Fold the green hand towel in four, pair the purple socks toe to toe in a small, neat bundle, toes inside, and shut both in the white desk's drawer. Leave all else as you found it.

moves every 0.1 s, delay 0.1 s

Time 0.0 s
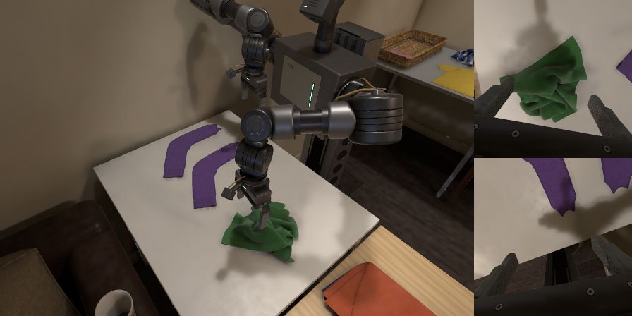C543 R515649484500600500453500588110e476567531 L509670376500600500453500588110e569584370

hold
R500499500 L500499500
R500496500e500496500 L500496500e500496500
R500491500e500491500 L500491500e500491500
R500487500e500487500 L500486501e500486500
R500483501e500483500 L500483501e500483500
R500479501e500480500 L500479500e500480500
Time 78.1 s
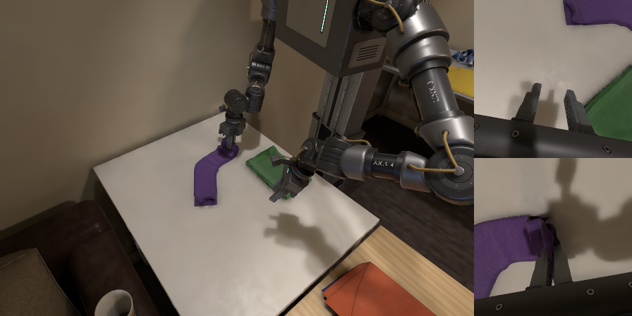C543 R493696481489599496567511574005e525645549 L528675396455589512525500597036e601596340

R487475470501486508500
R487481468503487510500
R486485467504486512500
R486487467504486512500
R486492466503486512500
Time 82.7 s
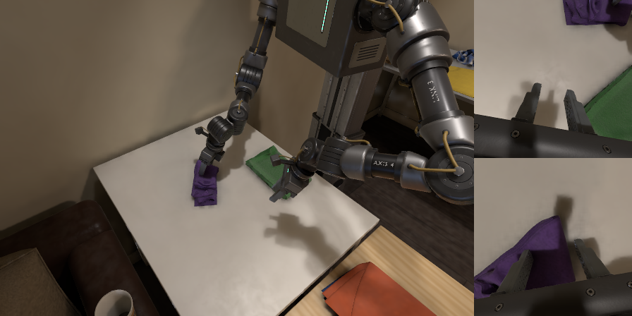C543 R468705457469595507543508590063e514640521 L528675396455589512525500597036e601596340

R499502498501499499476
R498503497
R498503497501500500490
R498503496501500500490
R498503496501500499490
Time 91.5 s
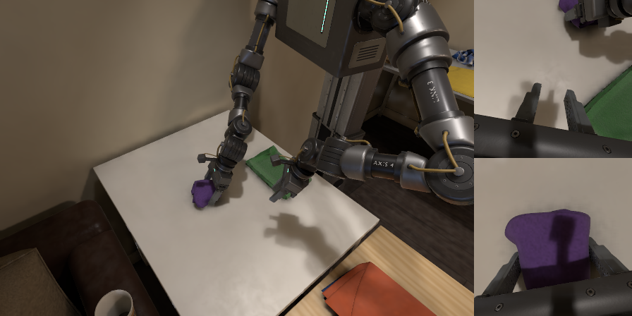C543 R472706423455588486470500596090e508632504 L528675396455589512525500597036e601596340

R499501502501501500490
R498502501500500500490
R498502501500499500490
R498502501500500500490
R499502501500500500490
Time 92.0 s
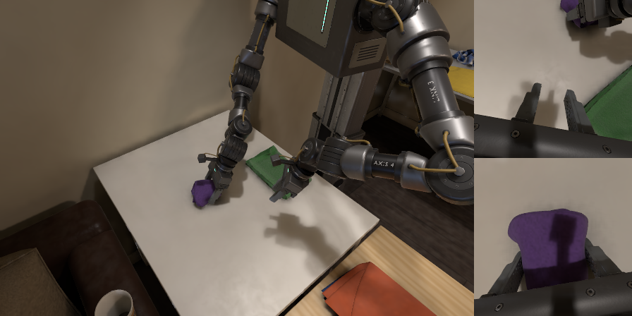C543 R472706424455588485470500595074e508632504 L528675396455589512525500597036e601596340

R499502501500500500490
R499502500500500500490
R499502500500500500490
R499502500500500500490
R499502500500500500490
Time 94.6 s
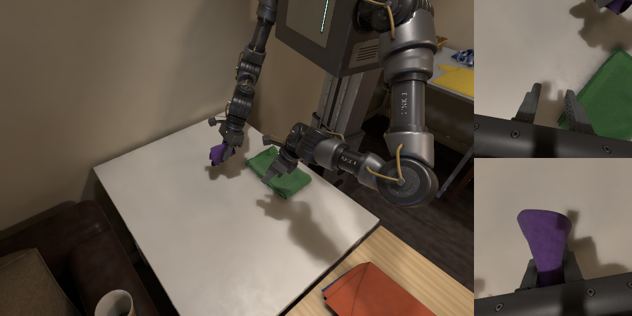C543 R488688457470594483458504591023e514642541 L524680419457589511546511588036e588612350

R518495551502496497500 L497504519494509498500
R518495551502496497500 L497505519494509498500
R516496549502497497500 L497504519494509499500
R515496546502497497500 L498504517495508499500e470506516
R512497535502497498500 L498503513496506499500
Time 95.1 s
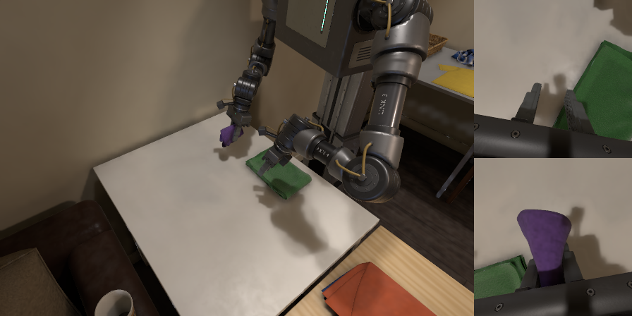C543 R498686485477596484452503588023e533643568 L523682430460591508561519577036e571618360

R508498523501498499500e522496515 L498502508497504499500
R503499510
hold
R500500500
hold
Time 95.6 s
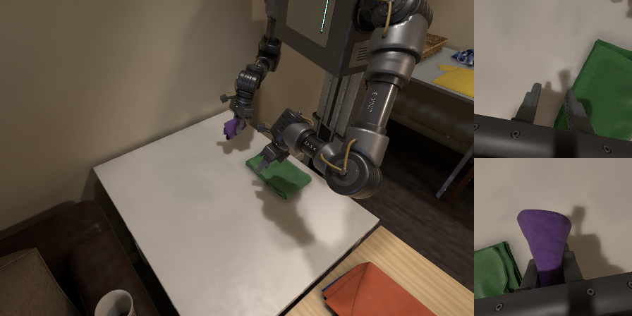C543 R500685491478596485451503587023e539642572 L522682432461592507564521574036e566619363

hold
hold
hold
R499500499
R498500499 B498500500
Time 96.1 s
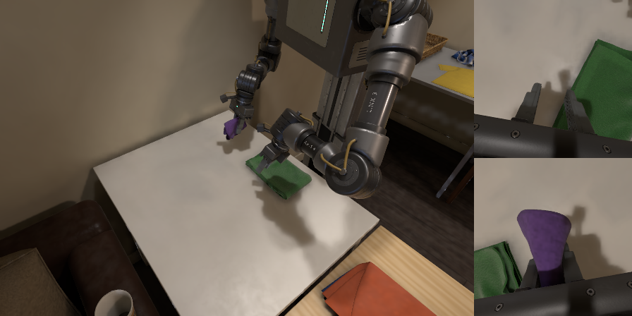C543 R500685491478596485451503587023e539642572 L522682432461592507564521574036e566619363

R498500499 B497500501
R498500499 B497500501
R497500498500499500500 B496500501
R496500497 B495500501
R495500498 B494500501
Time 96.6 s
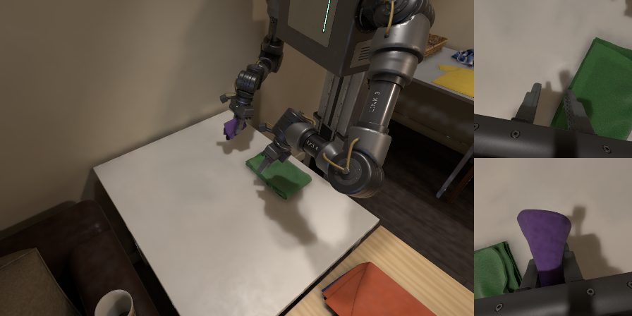C543 R500685491479597485450503587023e542642571 L524682433461592507563521575036e568619364

R494499498500500500500 L501500500 B494500502
R494499498 B493500502
R493499497 B492500502
R492500497 B492500502
R491500497 B491500502
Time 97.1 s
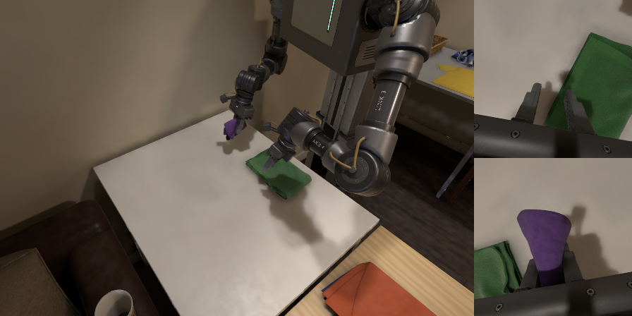C543 R500685491479597485450503587023e546643569 L528682434461592507563521575036e572619365

R490500497500500500500 B490500502
R490500497 B489500502
R490499496 B489500503
R489500496500500500500 L501500499 B489500503
R488500496 B488500503
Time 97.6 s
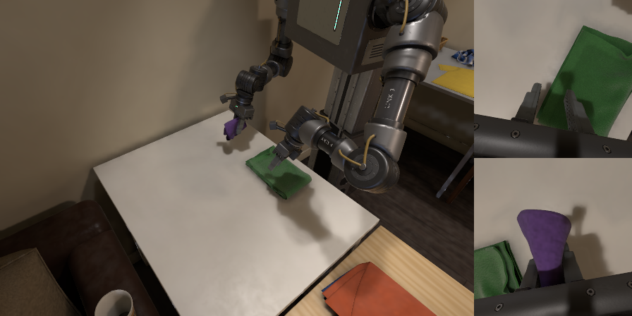C543 R500685491479597485450503586023e551644565 L534682435461592507562521576036e578619367

R487500496500501500500 B487500503
R487499496 B486500503
R487499496 B486500503
R487500495 B486500503
R486500495 B485500503
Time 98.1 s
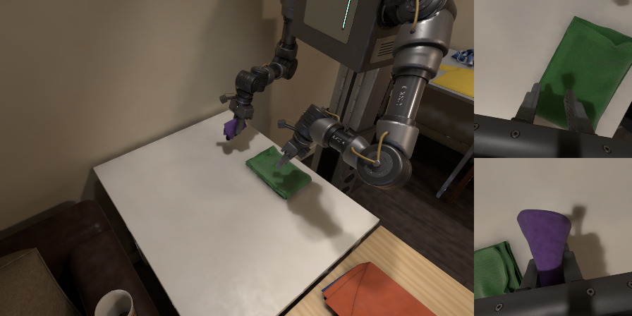C543 R500685491479597485450503587023e556645561 L541682438461592506561521576036e586619369

R485500495 B485500503
R485499495500501500500 B484500504
R485500494 B484500504
R484500495 L501499500500499500500 B484500504
R484500495 L500499500 B484500503
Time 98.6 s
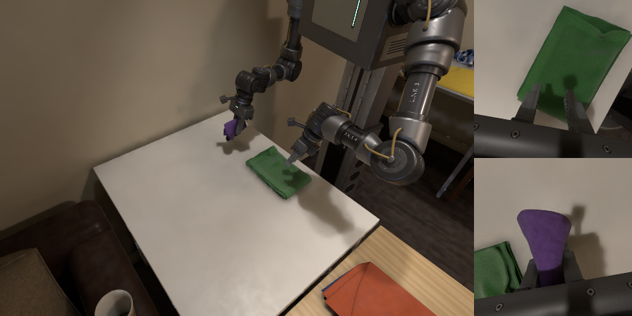C543 R500685490479597485450503587023e560646558 L550682440461592506560521577036e595619373

R484499495 B483500503
R484500495500501501500 B483500504
R484499495 B483500504
R484500494 B483500504
R483499494 B482500504
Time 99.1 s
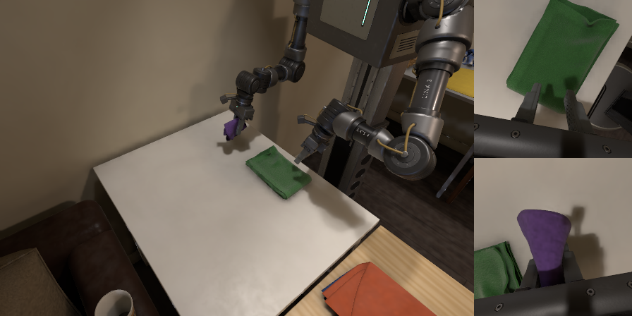C543 R500685490478596485450502587023e563646555 L559682444461592505559521578036e605619377

R483500494500500500500 B483500504
R483500495500501500500 B482500504
R483500495 B483500504
R483499495 B483500504
R484499495500500500500 B483500503
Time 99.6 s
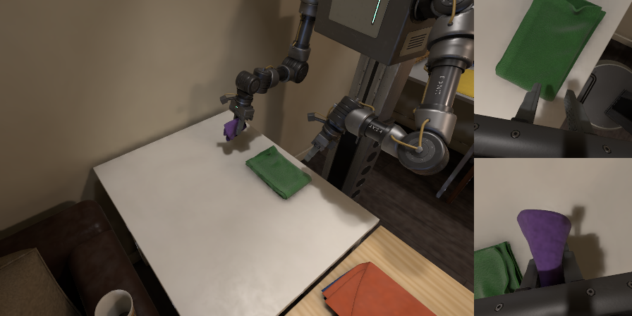C543 R500685490479597485450502586022e566645552 L568682447461592504557521579036e615619381

R484500495500501500500 B483500503
R483500495 B483500504
R484499494 B483500504
R485499494499500500500 B484500504
R485500495 B484500504
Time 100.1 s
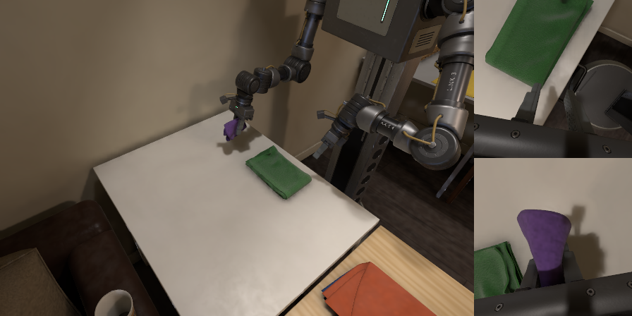C543 R500685490479597485450502586022e568644550 L577682451461592504556521580036e625619386

R484500496500500500500 B484500504
R485500496 B485500503
R485500496500501500500 B485500503
R486500496 B485500503
R486499496 B485500503
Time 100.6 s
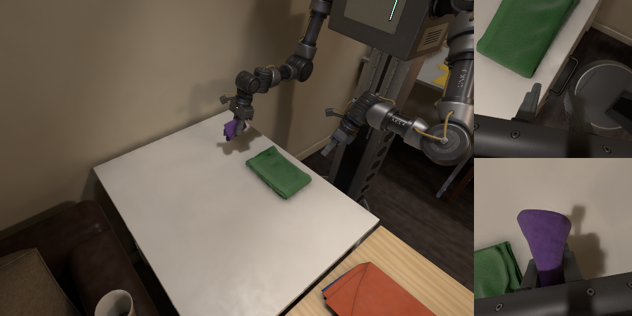C543 R499685490479597485450503587022e570642549 L586682454461592503555521581036e634619390

R488499496 B487500503
R487499496500500500500 B487500503
R488500496 B488500503
R488500496 B488500502
R489500496500501500500 L500500501 B488500502
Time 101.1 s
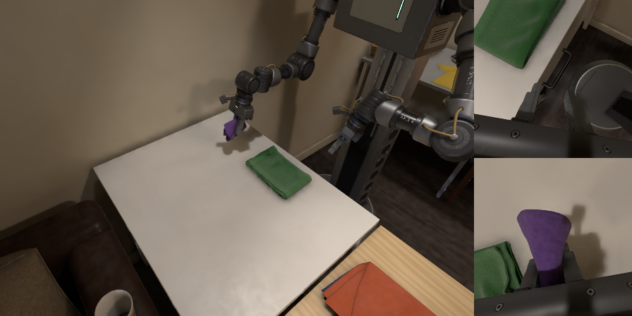C543 R500685490479597485449503586022e571640548 L593682457461592503554521581036e642619393

R489499497 B489500502
R491499498 B490500503
R491500497 B491500502
R491500497 B491500502
R492500498 L499500500500501500500 B492500502
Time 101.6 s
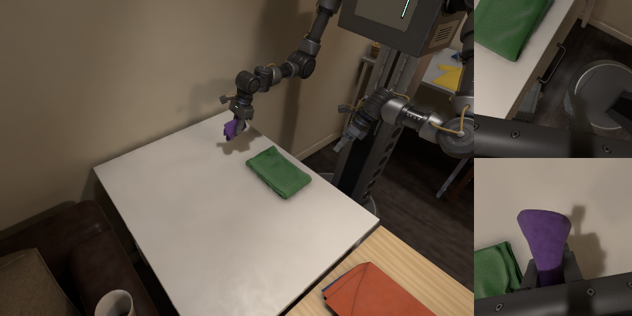C543 R500685490479597485450503586022e571638548 L598682460461592503554521582036e648619396

R493500499 B493500502
R494499499 B494500501
R494500499500500500500 B494500501
R495500499 B494500501
R496500499 B496500501
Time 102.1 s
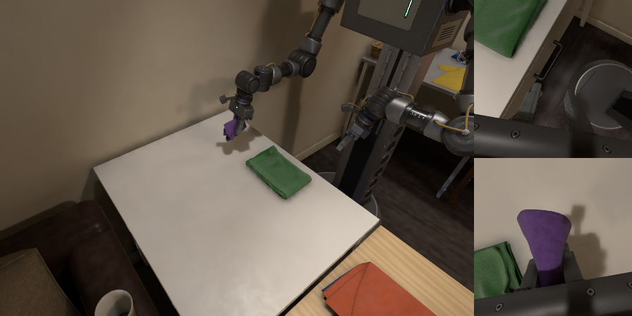C543 R500685490479597485450503586022e572636547 L602682461461592503554521582036e653619398

R497499499 B497500500
R497500500500500500500 L499500500 B497500500
hold
R499500500 L500500501
R499500500
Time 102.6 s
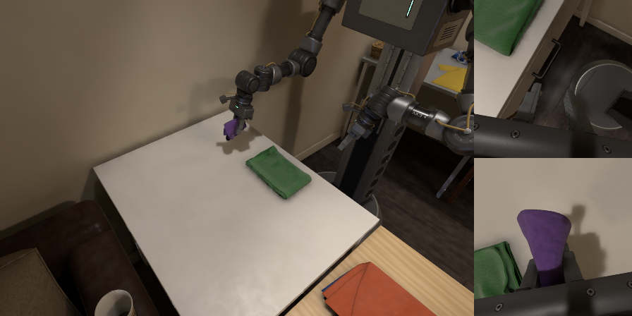C543 R500685491479597485450503587022e572635548 L603682462461592503554521582036e654619399

hold
hold
L500500500
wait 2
R508499502500499500500 L497506501498501500500
R517498504500498500500 L494514502495502499500
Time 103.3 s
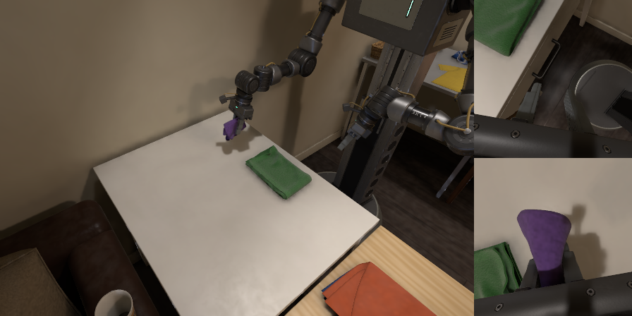C543 R499685491479597485450503587022e572636548 L602682462461592502554521582036e654620399

R531497507500497501500 L489526503490504498500
R542496510500496501500 L485535504486506498500
R550496512500495502500 L483541505484507498500
R552496512500495502500 L481542504484507498500
R553496512500495501500 L481543504483507498500
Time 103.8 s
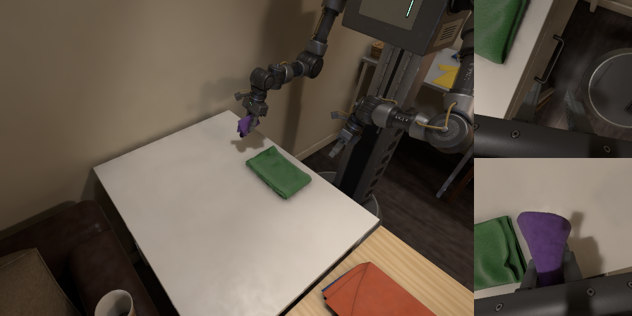C543 R516683494478596484446501584022e584642557 L596697464463592489561533572036e645623407

R550496511500495500500 L481542503484507498500
R542497509500496500500 L482540501487506498500
R531498506500497501500 L484536498491504498500
R517499503 L486532494495502499500e479499525
R507499501 L487530491498501500500
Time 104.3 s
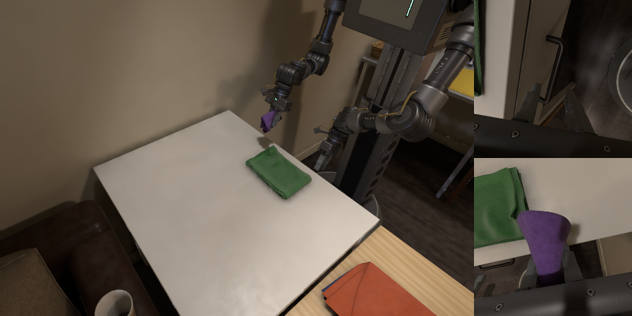C543 R539682499477596483440500580022e595645571 L587718465464588470569547555036e627625424

L488527490
L491524491500500500491
R501500500 L493517494
L496510497
L499504499
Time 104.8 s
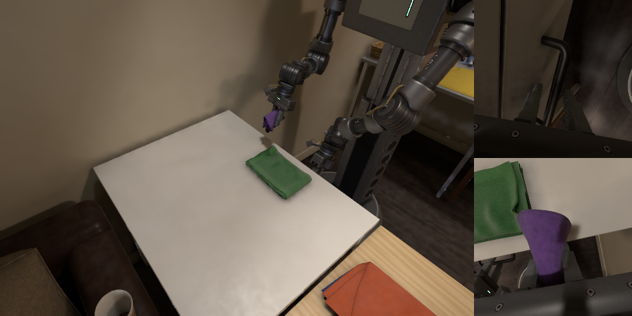C543 R541682500477596483440500580022e595645573 L581731460464588468569548554027e622625432

hold
hold
L500500500500500500480
hold
hold
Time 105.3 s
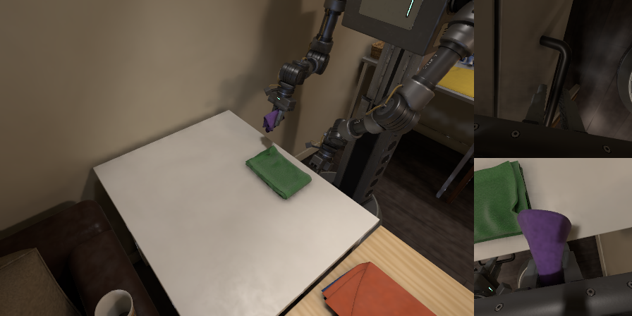C543 R541682500477596483440500580022e595645573 L581732460464588468570548554014e622625433

hold
L499499500500501500494
L499499500500501500494
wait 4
L500498500
L501498502
L505498505
L511499509
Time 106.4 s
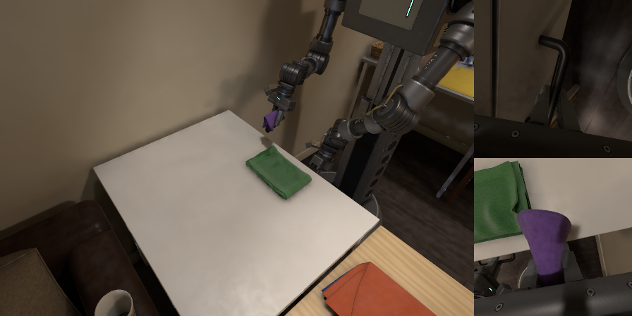C543 R540682500477596483440500580022e595645573 L581732460464588469569548554012e622625433

L519499515
L529499523
L536499528
L540499531
L542499533
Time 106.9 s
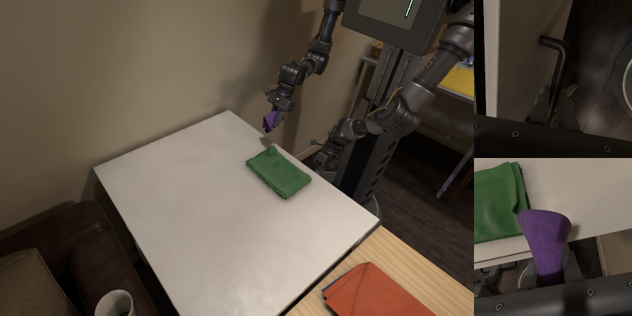C543 R540682499477596483440500580022e595645573 L590732467463587468569549554012e627629435

L543499533
L543499534
L544499534
L544499534
L544499534
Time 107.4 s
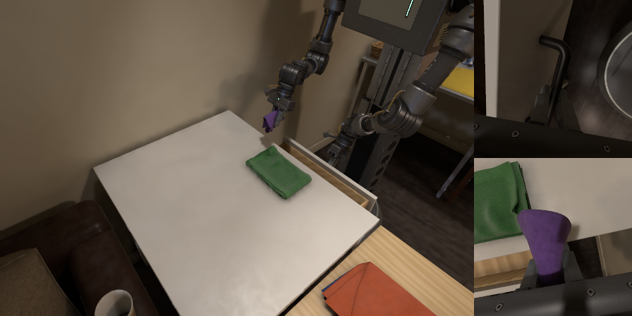C543 R540682499477596483440500580022e595645573 L606732479463587468569549554012e632633440

L545499534
L544499534
L544499533
L543499533
L540499530
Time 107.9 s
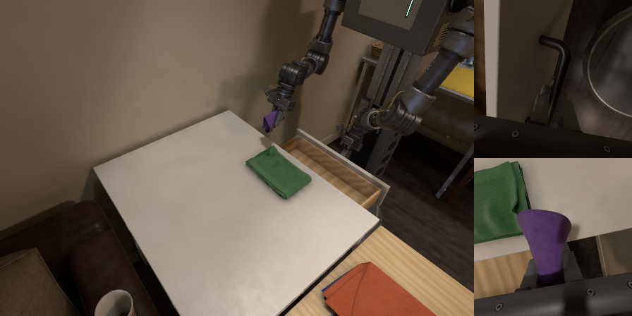C543 R540682499477596483440500580022e595645573 L624732493463587467568549554012e639638449

L535499526
L528499521
L522499516
L516499512
hold
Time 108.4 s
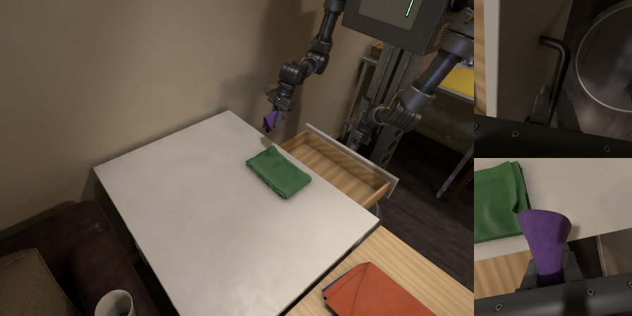C543 R540682500477596483440500580022e595645573 L636732502463587468569549554012e644641457

hold
L508499505
hold
hold
hold
R501499500
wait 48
L501500500500500500500
hold
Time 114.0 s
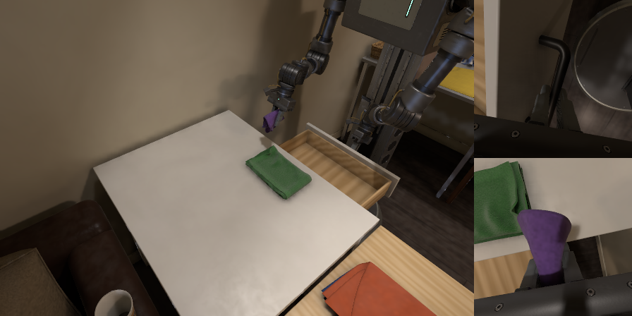C543 R540682499477596483440500580022e595645573 L637732503463587468569549554012e644641457

hold
hold
L500500500
hold
hold
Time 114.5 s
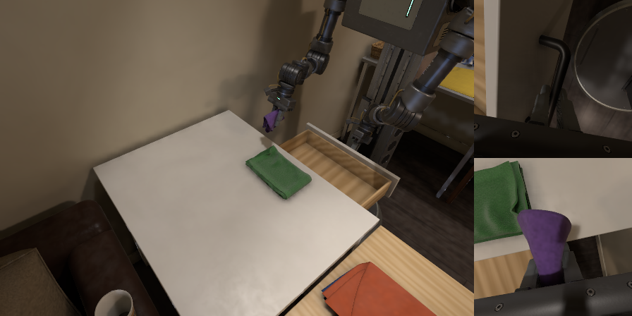C543 R541682500477596483440500580022e595645573 L637732503463587468569549554012e644641457

hold
hold
L502500502
L506499504500501499510
L507499505
hold
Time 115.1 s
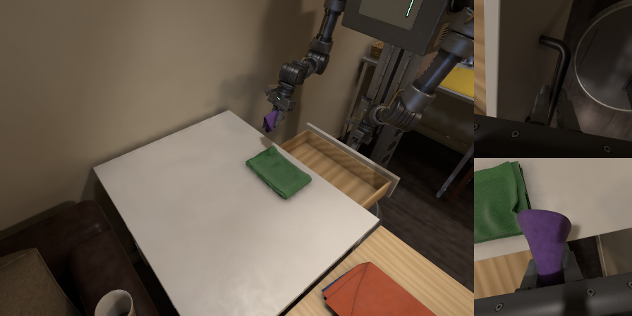C543 R540682499477596483440500580022e595645573 L637732503463587468569549553014e645641458

hold
L502500501500500499512
R504501501 L502499501
R509502503500500500500 L501498501
R517503505500501500500 L502494502
